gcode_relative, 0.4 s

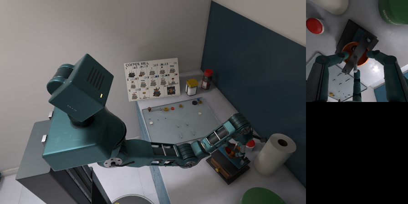R 651 34 182, -1 -1 -100, -94 -34 2, 57, tips 0 -33 153, 31 18 154, -36 21 153. Base. Camera 169 -387 991, 13 72 -68, 98 -21 -4

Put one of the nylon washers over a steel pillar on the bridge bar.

G91 G1 X-0.1 Y0.0 Z48.8 A0.0 B0.0 C0.0 S55.5
M100 (thumb) 0.0 2.1 -0.1
M100 (index) 1.1 -0.1 -0.7
M100 (middle) 3.5 -1.5 1.4
